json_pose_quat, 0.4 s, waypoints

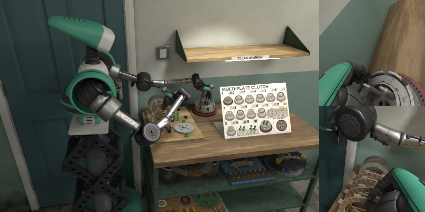R 385 86 137, -41 21 -89, 8 98 19, 0, tips 16 40 124, 17 54 125, 6 45 62, -10 43 56, -22 42 51. L 718 264 75, 6 5 -100, -77 -63 -8, 96, tips 15 20 119, 20 -97 125, 4 -96 125, -12 -100 121, -28 -99 105. Base. Camera 143 -1204 801, 15 88 -44, 99 -17 0
{"right": {"position": [0.385, 0.086, 0.137], "rotation": [0.211, -0.020, -0.972, -0.103], "gripper": 0.000, "thumb": [0.016, 0.040, 0.124], "index": [0.017, 0.054, 0.125], "middle": [0.006, 0.045, 0.062], "ring": [-0.010, 0.043, 0.056], "little": [-0.022, 0.042, 0.051]}, "left": {"position": [0.718, 0.264, 0.075], "rotation": [0.036, -0.903, 0.428, -0.016], "gripper": 0.096, "thumb": [0.015, 0.020, 0.119], "index": [0.020, -0.097, 0.125], "middle": [0.004, -0.096, 0.125], "ring": [-0.012, -0.100, 0.121], "little": [-0.028, -0.099, 0.105]}, "base": [0.000, 0.000, 0.000]}

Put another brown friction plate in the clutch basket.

{"right": {"position": [0.386, 0.086, 0.137], "rotation": [0.212, -0.020, -0.972, -0.102], "thumb": [0.017, 0.051, 0.121], "index": [0.018, 0.043, 0.121]}, "left": {"position": [0.719, 0.265, 0.066], "rotation": [0.032, -0.895, 0.445, -0.015], "thumb": [0.015, 0.022, 0.117], "index": [0.021, -0.092, 0.126], "middle": [0.004, -0.095, 0.126], "ring": [-0.012, -0.092, 0.121], "little": [-0.028, -0.093, 0.108]}}
